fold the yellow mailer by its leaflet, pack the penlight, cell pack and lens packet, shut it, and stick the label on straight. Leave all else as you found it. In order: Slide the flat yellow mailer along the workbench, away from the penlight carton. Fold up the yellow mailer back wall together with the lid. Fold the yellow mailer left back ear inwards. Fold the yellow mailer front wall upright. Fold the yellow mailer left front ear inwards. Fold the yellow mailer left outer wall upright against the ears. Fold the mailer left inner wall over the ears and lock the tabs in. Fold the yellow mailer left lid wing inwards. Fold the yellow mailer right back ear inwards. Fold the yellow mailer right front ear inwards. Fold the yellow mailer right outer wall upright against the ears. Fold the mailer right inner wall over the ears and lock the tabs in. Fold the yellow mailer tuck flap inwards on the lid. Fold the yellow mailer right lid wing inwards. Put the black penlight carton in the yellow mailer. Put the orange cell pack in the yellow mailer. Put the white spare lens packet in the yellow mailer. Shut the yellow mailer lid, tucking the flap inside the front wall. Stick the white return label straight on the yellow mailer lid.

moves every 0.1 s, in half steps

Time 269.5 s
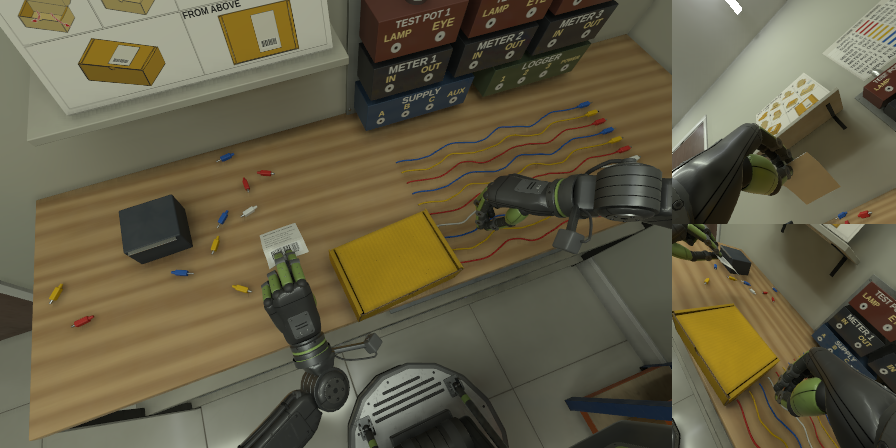C565 R567646317493599492426500568000t514543624i521553626m504552625r488551621l472553609e662616293 L477642299462524589509597478000t515456623i524447625m505447625r490457556l478459551e448634197

L605498499507500503500e548560544
L605500499507498503500e557560546
L606498498508498504500e562556547
L608498500508500504500e568552545
L605500499510500503500e573548544
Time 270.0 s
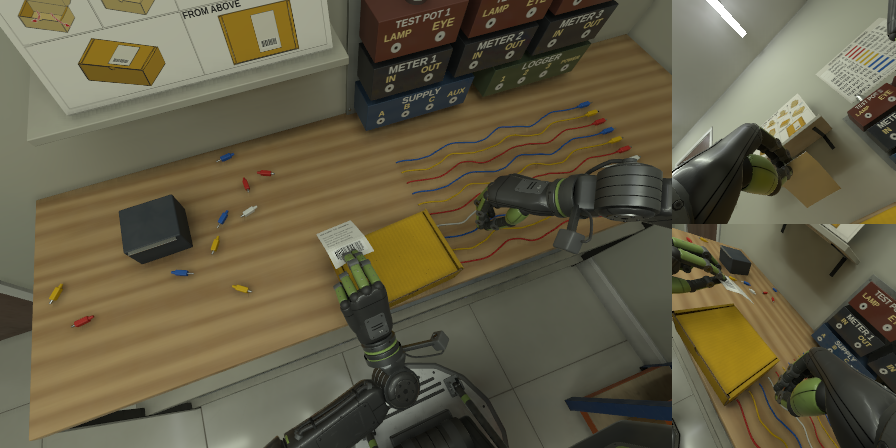C565 R567646317493599492426500568000t514543624i521553626m504552625r488551621l472553609e662616293 L506642300460517590506599485000t515456622i522447625m505447625r490457556l478459551e464650209

L605500499510500503500e579544542
L605498499507500503500e582540540
L604498498507500503500e585534538
L579498498507500503500e566522527
L536498499t503473486m499518489e531508512
